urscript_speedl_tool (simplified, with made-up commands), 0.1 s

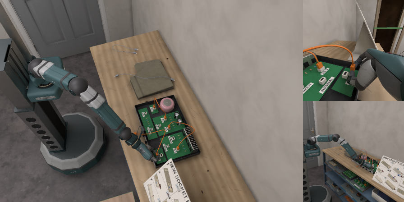R 36 1365 524, 69 72 11, 29 -14 -94, 5, tips 18 33 106, 18 60 107, 7 46 63. Base. Camera 1410, 0 83 55, 100 0 0

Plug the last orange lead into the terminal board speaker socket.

speedl(in_tool([0.000, 0.000, 0.000, 0.00, 0.00, 0.00]), a=5)
rq_move(255)
set_thumb([0.000, 0.000, 0.000])
set_index([0.000, 0.000, 0.000])
set_middle([0.000, 0.000, 0.000])
set_base([0.000, 0.000, 0.00])
